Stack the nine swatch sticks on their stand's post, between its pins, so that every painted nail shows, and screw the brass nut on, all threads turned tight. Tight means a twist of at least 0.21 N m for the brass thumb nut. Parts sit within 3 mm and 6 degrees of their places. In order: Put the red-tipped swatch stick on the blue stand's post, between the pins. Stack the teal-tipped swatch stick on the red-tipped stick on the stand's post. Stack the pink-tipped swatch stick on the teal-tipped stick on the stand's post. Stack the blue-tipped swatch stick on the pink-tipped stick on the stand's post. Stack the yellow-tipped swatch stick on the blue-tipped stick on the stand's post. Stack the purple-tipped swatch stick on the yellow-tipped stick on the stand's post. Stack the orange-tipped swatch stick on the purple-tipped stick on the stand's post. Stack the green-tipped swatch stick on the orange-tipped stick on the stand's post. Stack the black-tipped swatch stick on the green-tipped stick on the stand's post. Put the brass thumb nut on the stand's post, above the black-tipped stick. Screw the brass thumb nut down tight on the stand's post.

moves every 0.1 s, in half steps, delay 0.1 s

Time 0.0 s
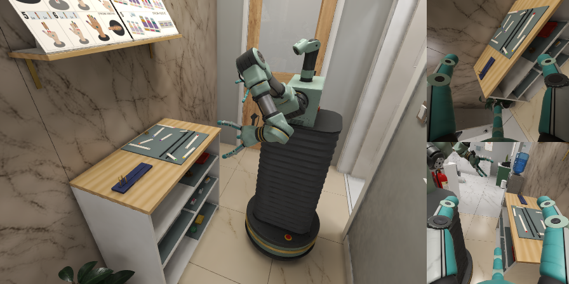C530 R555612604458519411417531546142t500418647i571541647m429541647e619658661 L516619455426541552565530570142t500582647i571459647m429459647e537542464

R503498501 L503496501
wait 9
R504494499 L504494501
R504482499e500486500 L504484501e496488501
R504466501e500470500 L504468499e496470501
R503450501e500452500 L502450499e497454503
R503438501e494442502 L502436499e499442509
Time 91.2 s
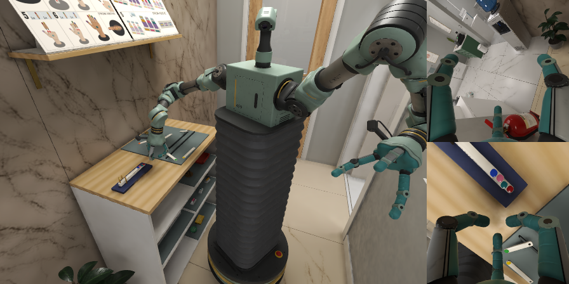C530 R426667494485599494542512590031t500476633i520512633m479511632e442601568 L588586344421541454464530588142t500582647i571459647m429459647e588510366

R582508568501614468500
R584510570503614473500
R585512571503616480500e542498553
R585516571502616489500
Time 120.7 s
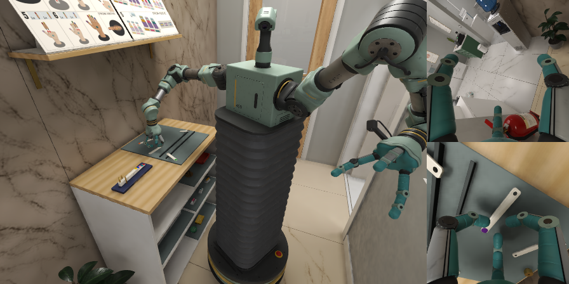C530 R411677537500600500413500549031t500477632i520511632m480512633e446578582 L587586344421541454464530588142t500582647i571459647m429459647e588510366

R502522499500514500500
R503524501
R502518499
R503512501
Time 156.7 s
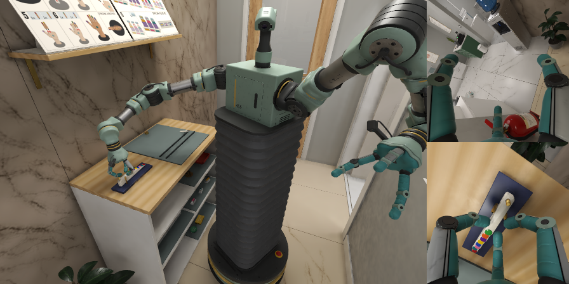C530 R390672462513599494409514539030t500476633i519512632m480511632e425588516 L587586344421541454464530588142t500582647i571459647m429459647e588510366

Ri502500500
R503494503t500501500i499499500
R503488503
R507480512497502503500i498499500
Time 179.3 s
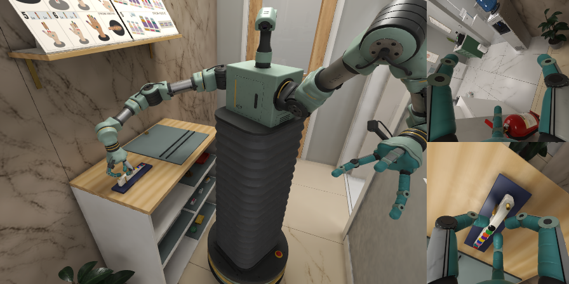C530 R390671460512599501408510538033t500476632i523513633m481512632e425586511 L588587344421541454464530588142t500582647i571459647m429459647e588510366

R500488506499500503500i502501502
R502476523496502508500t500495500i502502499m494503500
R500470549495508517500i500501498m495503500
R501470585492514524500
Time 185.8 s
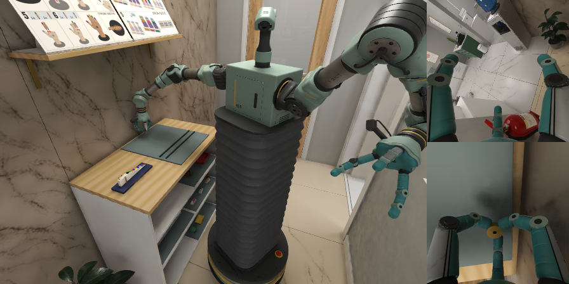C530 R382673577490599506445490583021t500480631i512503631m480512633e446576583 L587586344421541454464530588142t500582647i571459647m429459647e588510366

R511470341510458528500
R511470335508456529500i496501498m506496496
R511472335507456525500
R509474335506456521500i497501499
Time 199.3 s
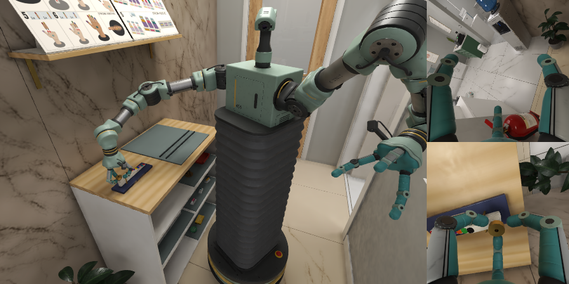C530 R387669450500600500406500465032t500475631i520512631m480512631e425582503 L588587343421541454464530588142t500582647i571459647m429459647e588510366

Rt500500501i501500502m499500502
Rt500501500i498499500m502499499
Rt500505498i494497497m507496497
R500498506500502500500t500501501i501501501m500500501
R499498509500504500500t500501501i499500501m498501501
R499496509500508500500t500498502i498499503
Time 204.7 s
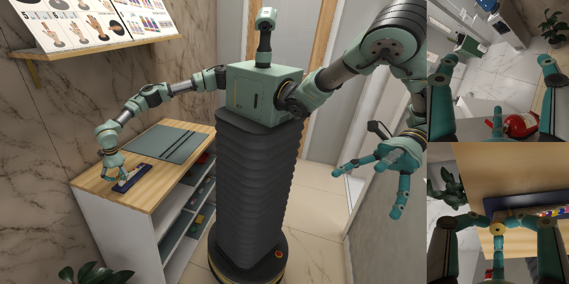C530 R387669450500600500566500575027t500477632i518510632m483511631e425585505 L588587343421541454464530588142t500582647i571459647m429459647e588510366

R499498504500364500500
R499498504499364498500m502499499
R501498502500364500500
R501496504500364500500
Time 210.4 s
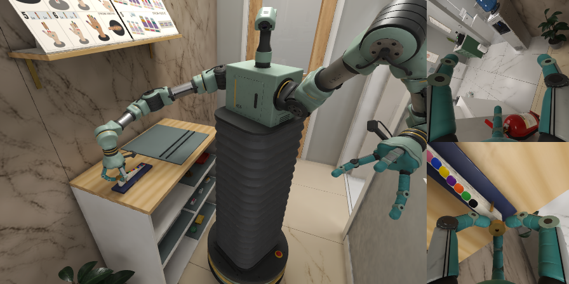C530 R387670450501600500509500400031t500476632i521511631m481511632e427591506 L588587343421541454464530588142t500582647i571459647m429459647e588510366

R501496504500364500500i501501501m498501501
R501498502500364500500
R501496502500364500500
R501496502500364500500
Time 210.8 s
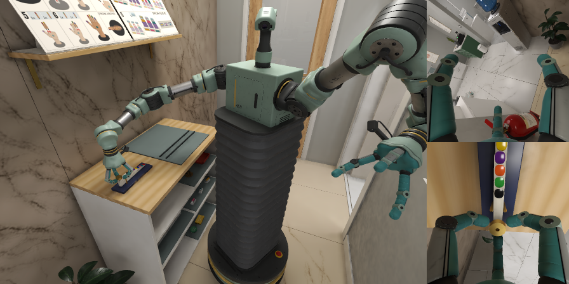C530 R387669450500600501584500446033t500475633i521512632m479512632e426589505 L588587344421541454464530588142t500582647i571459647m429459647e588510366

R503498503500364500500
R503498503500364500500
R501496504500364500500
R501496504498364501500
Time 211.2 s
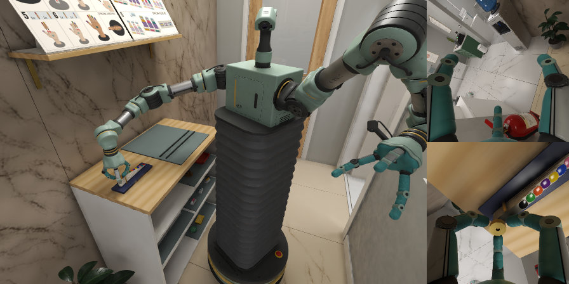C530 R387669450500600501599500514033t500475633i522512632m479513632e426587505 L588587343421541454464530588142t500582647i571459647m429459647e588510366

R501498504500364500500
R501498504500364500500
R501496502500362500500
R501496502500364500500
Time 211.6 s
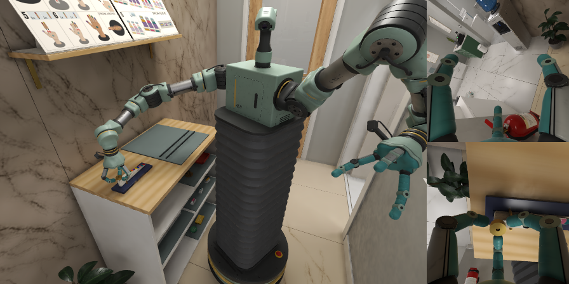C530 R387669450500600500558500581033t500475633i522512632m479513632e426586505 L588587344421541454464530588142t500582647i571459647m429459647e588510366

R501498504500364500500
R501498504500364500500
R501498504500364500500
R501496502500364500500
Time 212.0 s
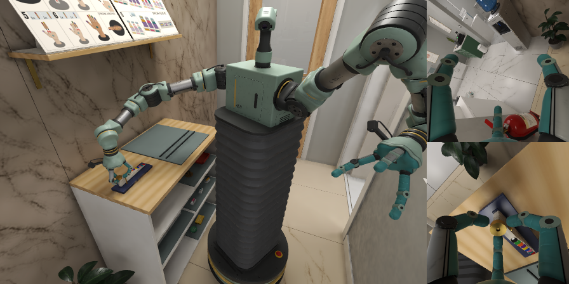C530 R387670450500600500481500598033t500475633i522512632m479513632e425584504 L588587343421541454464530588142t500582647i571459647m429459647e588510366

R501496502500364500500
R501496504500364500500
R503498503499364498500
R503498503500364500500
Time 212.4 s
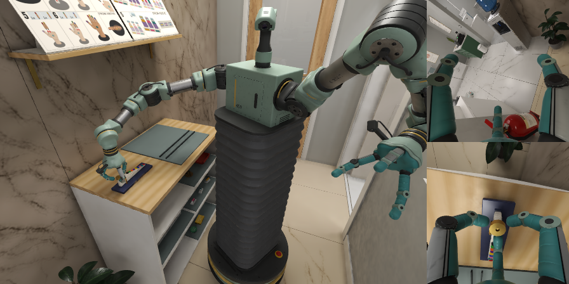C530 R387669450500600500416500555033t500475633i522512632m479513632e425583504 L588587343421541454464530588142t500582647i571459647m429459647e588510366

R501498504500364500500
R501498502500366500500
R501498504500400500500
R503496501500444500500
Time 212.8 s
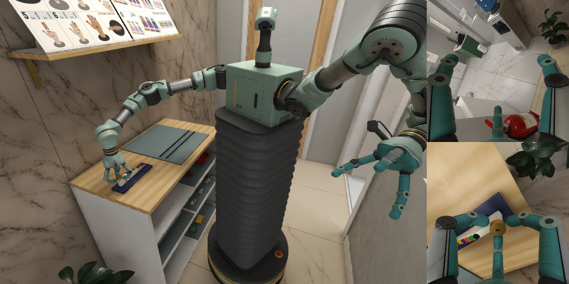C530 R387670450500600500404500472033t500475633i522512632m479513632e425582503 L588587343421541454464530588142t500582647i571459647m429459647e588510366

R503496503500480500500
hold
hold
R499500503500502500500t500501500i499499500m501499500
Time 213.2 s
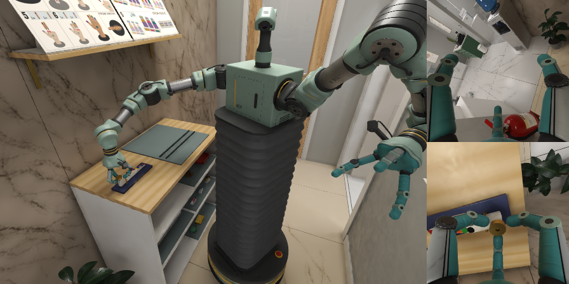C530 R387669450500600500407500463033t500475633i522512632m479513632e425582503 L588587343421541454464530588142t500582647i571459647m429459647e588510366

R499500503500504500500t500503499i497499499m503498499
R499500503500508500500t500504500i497499500m503498500
R501498502500516500500t500505500i496498500m504498500
R501498502500552500500i496498501m504498501
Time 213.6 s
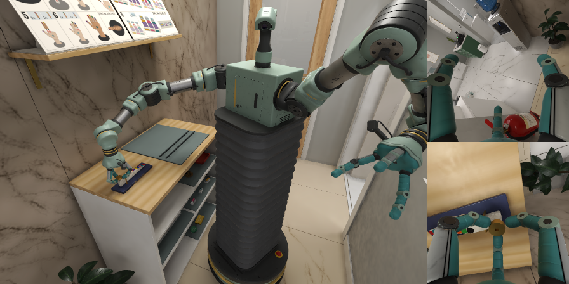C530 R387670450500600500405500469026t500479633i518511632m482511632e425582503 L588587343421541454464530588142t500582647i571459647m429459647e588510366

R499498503500590500500t500498500i496498500m504498500
R499498503500620500500i496497500m499500500
R499500503500632500500t500502499i498498498m503498498
R501500504500634500500t500508496i494496495m507495495
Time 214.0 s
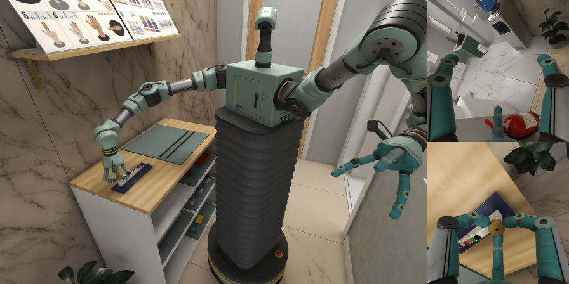C530 R387670450501600500404500527025t500477633i516508633m483510633e426583502 L588587344421541454464530588142t500582647i571459647m429459647e588510366

R504500505501636502500t500511495i490495493m512492492
R505498507501636502500t500510495i489495493m512491492
R504496505498636501500m511491492
R504496505498634501500
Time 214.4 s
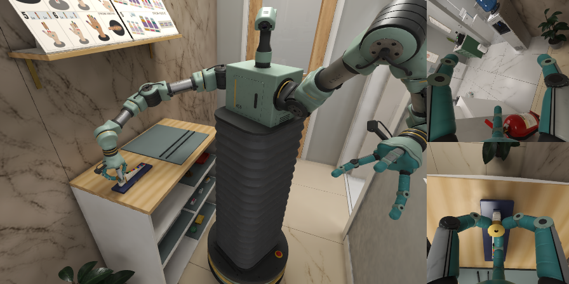C530 R387670451500600500452500588021t500480632i515508631m486511632e425584504 L588586344421541454464530588142t500582647i571459647m429459647e588510366

R505496502500634500500m509490493
R505496502500636500500i490496494
R504496501500636500500
R504496501500636500500
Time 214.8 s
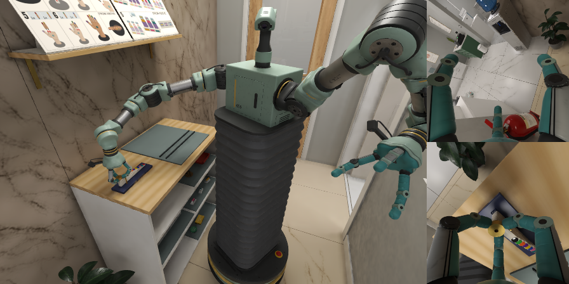C530 R387670451500600500539500592021t500480632i515508631m485510632e425585505 L587586344421541454464530588142t500582647i571459647m429459647e588510366

R504496501500634500500
R504498499500634500500
R504498499501636502500
R503496497501636502500
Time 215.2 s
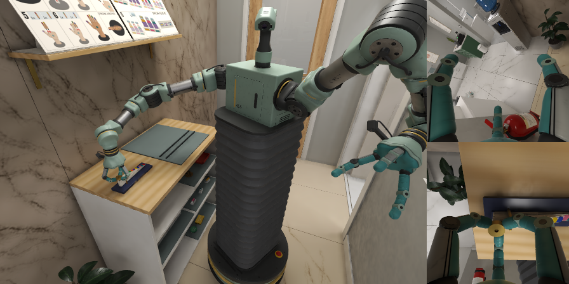C530 R388670451500600500589500545021t500480632i515508631m485510632e426586505 L588586344421541454464530588142t500582647i571459647m429459647e588510366

R501496497500636500500m509489492
R501498497500634500500
R499498498500634500500
R499496498500634500500
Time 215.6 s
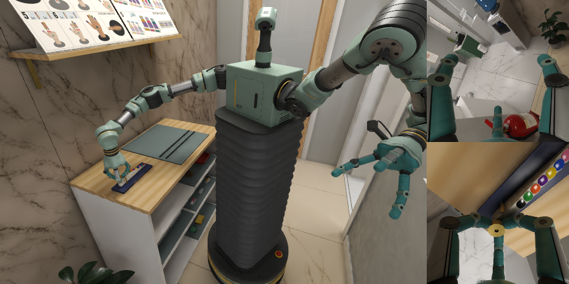C530 R388670450500600500594500467021t500480632i515508631m485510632e426588505 L588586344421541454464530588142t500582647i571459647m429459647e588510366

R497496499500636500500
R497498499500636500500
R497498499501636502500
R496498499501636502500m508488493
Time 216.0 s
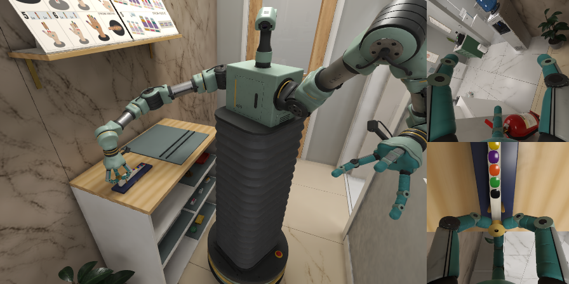C530 R388670450500600500542500409021t500480632i515508631m486510632e426590505 L588586344421541454464530588142t500582647i571459647m429459647e588510366

R496498501500634500500
R496496501498634501500
R497498503498628501500t500507496i492497496m507493495
R498496505500592500500t500503499i497499499m503497498
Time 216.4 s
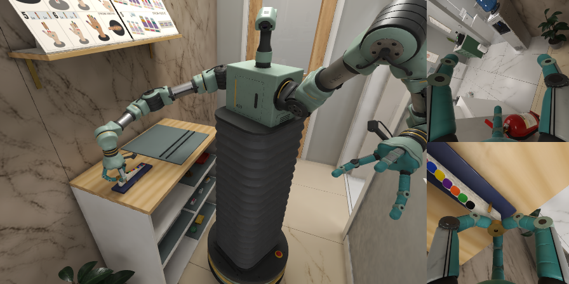C530 R387670449500600500465500406021t500479632i515508631m485509632e427592505 L588587343421541454464530588142t500582647i571459647m429459647e588510366

R498496507500542500500t500499500i501501500m500501500
R500496506500470500500t500498500i502501500m498501500
R500496506500414500500t500497499i503502499m497501499
R502496506500380500500t500496499i503502499m496501499
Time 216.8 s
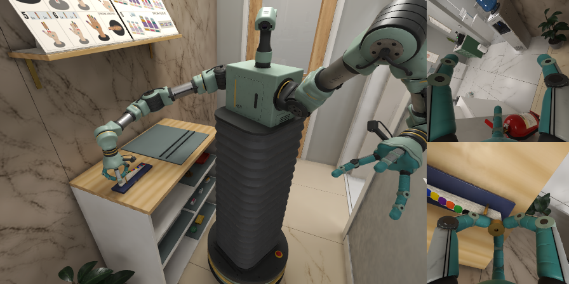C530 R387670450500600500474500403027t500476632i518510632m483511632e427592505 L588587343421541454464530588142t500582647i571459647m429459647e588510366

R502494506500368500500
R501496504500364500500t500499500i502501500
R501496504500364500500i502501501m498501501
R503496501500364500500i502501501
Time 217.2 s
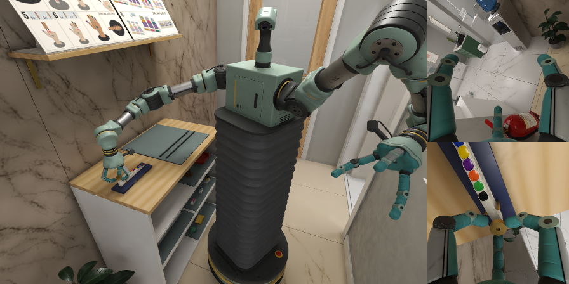C530 R387670450500600500551500414032t500474632i520511632m480512632e426589505 L588587344421541454464530588142t500582647i571459647m429459647e588510366

R503496501500364500500
R503496501500364500500m499501500
R503496503500364500500
R501496504500364500500m499500500
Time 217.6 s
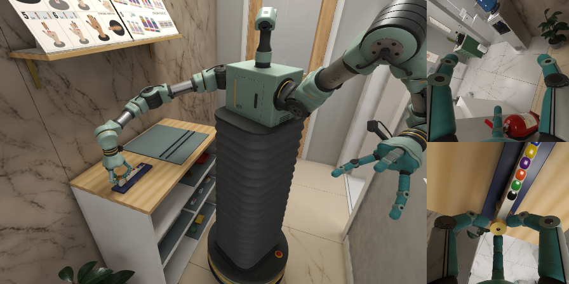C530 R387669450500600500597500478034t500474632i521512632m479513632e426587505 L588587343421541454464530588142t500582647i571459647m429459647e588510366

R501498504500364500500
R501498504500364500500
R501498502500364500500
R501496502500364500500
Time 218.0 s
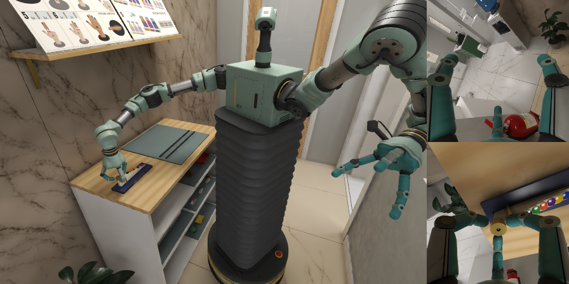C530 R387670450500600500589500546034t500474632i521512632m479512632e426586505 L588587343421541454464530588142t500582647i571459647m429459647e588510366

R503496501500364500500
R501498504500362500500
R503498503500362500500
R501498504500364500500
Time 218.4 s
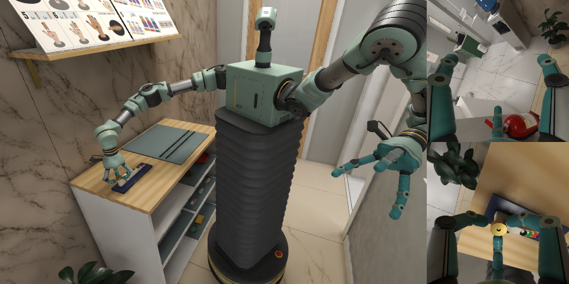C530 R387670450500600500527500596034t500474632i521512632m479512632e426585504 L588587343421541454464530588142t500582647i571459647m429459647e588510366

R501496504500364500500
R501496504500364500500
R501498504500364500500
R503498501500364500500
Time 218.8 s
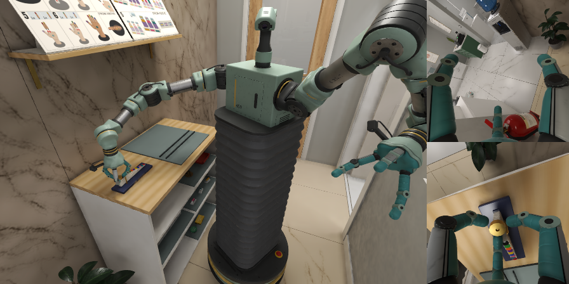C530 R387669450500600500449500586034t500474632i521512632m479512632e425583504 L588587343421541454464530588142t500582647i571459647m429459647e588510366

R501498504500364500500
R501496502500364500500
R501498504500364500500
R501498504500364500500
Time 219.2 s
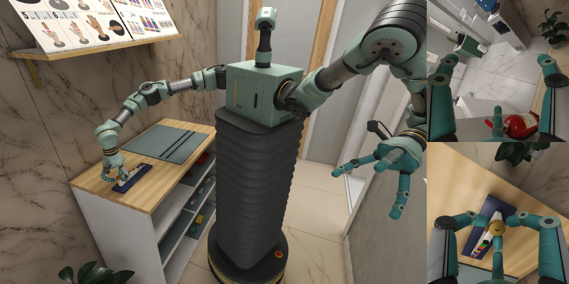C530 R387670450500600500403500523034t500474632i521512632m479512632e425582503 L588587343421541454464530588142t500582647i571459647m429459647e588510366

R503498503500372500500
R503496501500408500500
hold
R501496502500484500500
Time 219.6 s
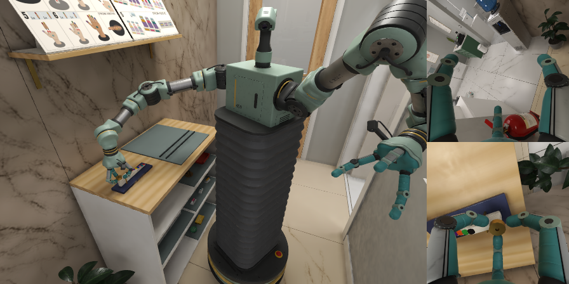C530 R387669450500600500407500464034t500474632i521512632m479512632e425582503 L588587343421541454464530588142t500582647i571459647m429459647e588510366

hold
hold
R503500503500502500500
R503502503500506500500t500503500i497498499m503498499
R501502504500508500500i498499500m502499500
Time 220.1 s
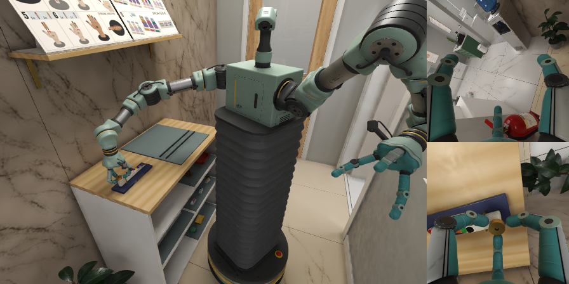C530 R387670450500600500407500464033t500475632i521512632m479512632e425582503 L588587343421541454464530588142t500582647i571459647m429459647e588510366

R501500504500516500500t500505501i496498501m504498501
R499498503500550500500i497498501m503498501
R499498503500590500500t500504500i496498500m504498500
R499498504500618500500t500498500i495498500m505497500
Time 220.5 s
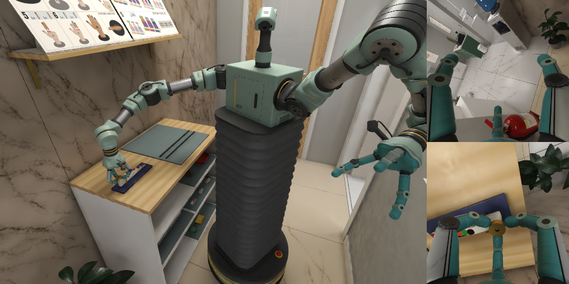C530 R387670450500600500401500489025t500479633i517510633m483510633e425583502 L588587343421541454464530588142t500582647i571459647m429459647e588510366

R499498504500630500500i495498500m501500500
R502498506500632500500t500503498i497498498m503498498
R504498505500634500500t500509496i493496494m507495494
R504498505500634500500t500513493i489493490m513491490
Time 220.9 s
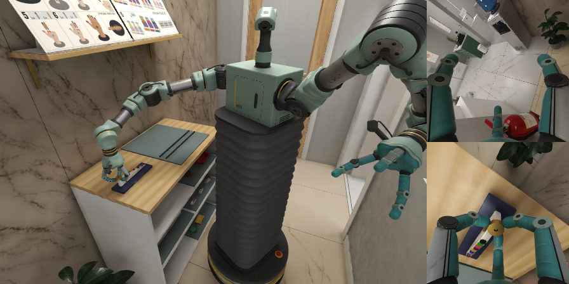C530 R387670450500600500415500553023t500478633i515508633m484510633e426583503 L588587343421541454464530588142t500582647i571459647m429459647e588510366

R504496505498634501500i488493490
R503496503498634501500m512490491
R503496503498630501500i489492492
R503496503500606500500
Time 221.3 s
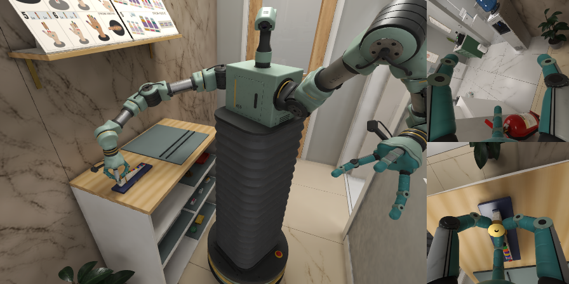C530 R387670451500600500478500598020t500480632i514509631m486510632e425584504 L588586344421541454464530588142t500582647i571459647m429459647e588510366

R503494503500578500500
R503496501500558500500
R503496501500550500500
R503496501500550500500
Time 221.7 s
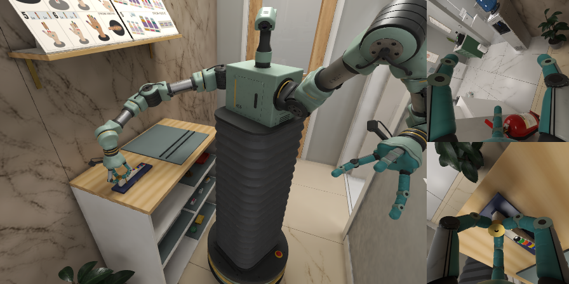C530 R387670451500600500526500597020t500480632i514509631m486510632e425585505 L588587343421541454464530588142t500582647i571459647m429459647e588510366

R503496501500548500500
R503496501500548500500m511489491
R503496501500548500500
R503496501500548500500
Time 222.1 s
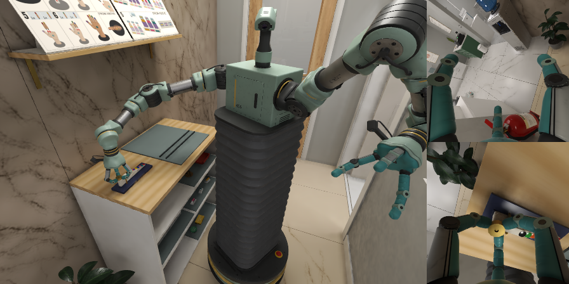C530 R387670451500600500553500585020t500480632i514509632m485510632e425585505 L588586344421541454464530588142t500582647i571459647m429459647e588510366

R503496501500548500500
R503496501500548500500
R503496501500548500500
R503494501500548500500
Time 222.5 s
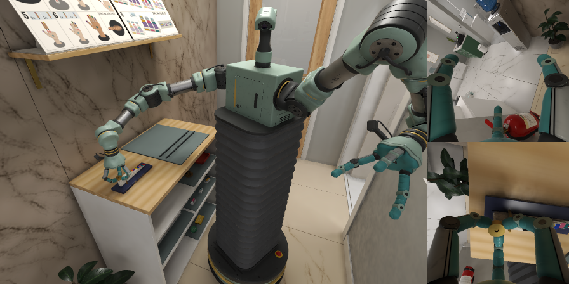C530 R388670451500600500577500564020t500480632i514509632m485510632e426586505 L588586344421541454464530588142t500582647i571459647m429459647e588510366

R503494501500548500500
R502496499500550500500i489491492m510488491
R502496499500550500500e504512492
R502496499500548500500
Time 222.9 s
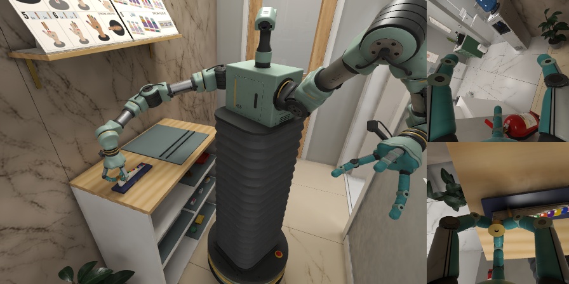C530 R388670451500600500591500542020t500480632i514509632m485510632e426586505 L587586344421541454464530588142t500582647i571459647m429459647e588510366

R500494500500548500500
R500496500500548500500
R500496500500548500500
R500496500501548502500
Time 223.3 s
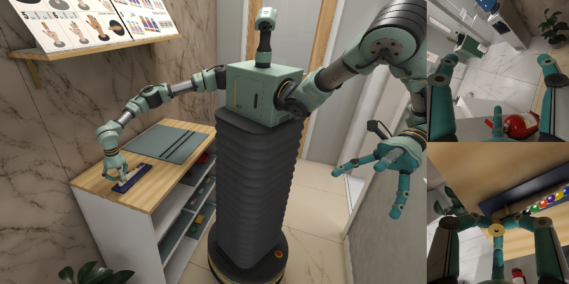C530 R388670450500600500599500514020t500480632i514508632m485509632e426588506 L588586344421541454464530588142t500582647i571459647m429459647e588510366

R500496500500548500500
R500496500500548500500
R500494500500548500500
R500494500500548500500
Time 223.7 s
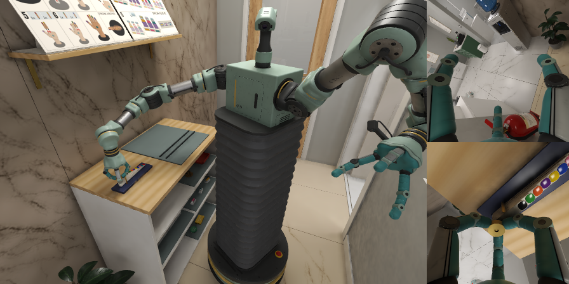C530 R388670450500600500598500482020t500480632i514508632m485509632e426588505 L588586344421541454464530588142t500582647i571459647m429459647e588510366

R500496500500548500500
R500496500500548500500
R500496500500548500500
R500494500500548500500
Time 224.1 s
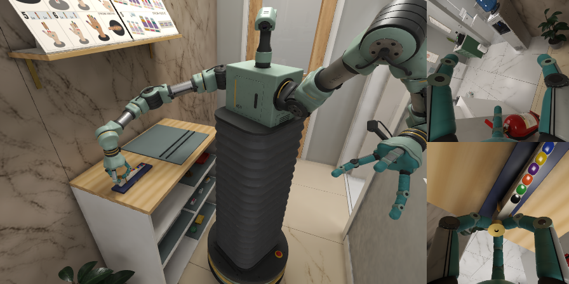C530 R388670450500600500589500455020t500479632i514508632m485509632e426589505 L588586344421541454464530588142t500582647i571459647m429459647e588510366

R498494501500548500500
R498496501500548500500
R499496503498548501500
R499496503499548503500
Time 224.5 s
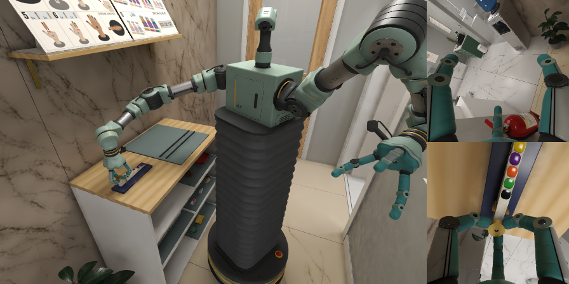C530 R388670450500600500572500431020t500479632i514508632m485509632e426589505 L588587344421541454464530588142t500582647i571459647m429459647e588510366

R499496503501548502500
R499494503500548500500
R499494503500548500500
R499496503500548500500i490491491m509488491
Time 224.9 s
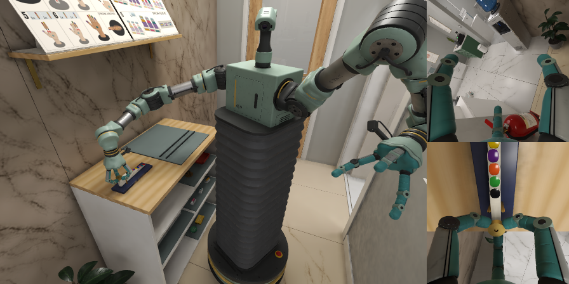C530 R388670450500600500550500413020t500479632i514508632m485509632e426590505 L588587343421541454464530588142t500582647i571459647m429459647e588510366

R499496503500548500500
R499494503500548500500
R499494503498550501500
R499494503498550501500
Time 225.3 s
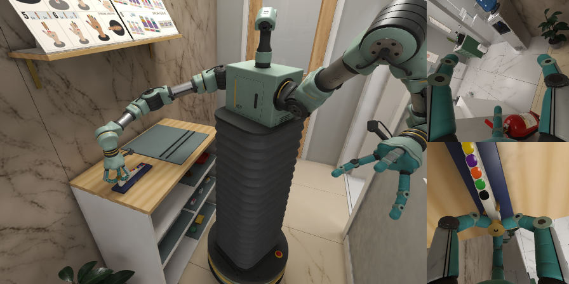C530 R388670449500600501527501404020t500479632i514507632m485508632e427591505 L588587343421541454464530588142t500582647i571459647m429459647e588510366

R499496504500548500500
R499496504500548500500
R499494504500548500500
R499494504500548500500
